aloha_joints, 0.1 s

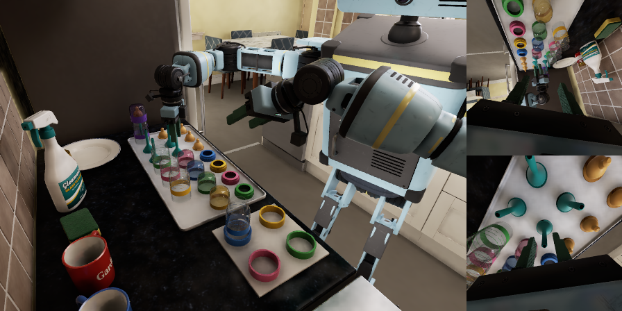R joints 109 83 -94 97 -90 87 -114, 416 -532 79, 0 0 -100, -79 -62 0, 34. L joints 108 9 -76 93 -88 51 151, 449 -181 258, 7 -79 -60, 91 -20 37, 58. Torso joints 473. Base. Camera 881 215 516, -61 -60 -52, -71 71 1
[1.881, 0.163, -1.335, 1.619, -1.532, 0.883, 2.633, 0.53, 1.895, 1.442, -1.639, 1.691, -1.575, 1.516, -1.989, 0.31, 0.473, 0.000, 0.000, 0.000]

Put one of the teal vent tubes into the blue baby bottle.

[1.881, 0.163, -1.335, 1.619, -1.531, 0.883, 2.633, 0.53, 1.891, 1.442, -1.640, 1.691, -1.577, 1.509, -1.988, 0.31, 0.473, 0.000, 0.000, 0.000]
